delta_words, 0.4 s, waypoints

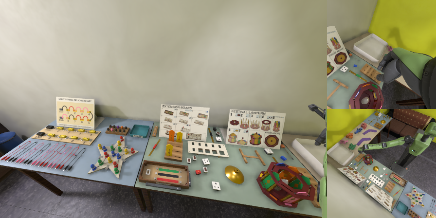R 727 416 319, 5 99 10, 100 -5 -6, 13, tips 15 33 125, 24 60 125, 7 61 125, -10 40 66. Base. Camera 1573, 0 57 82, 100 0 0

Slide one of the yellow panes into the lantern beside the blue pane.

R left 3 away 3 tipaway 0 open 1t500500500i500499500m500500500r500500500 B500500619
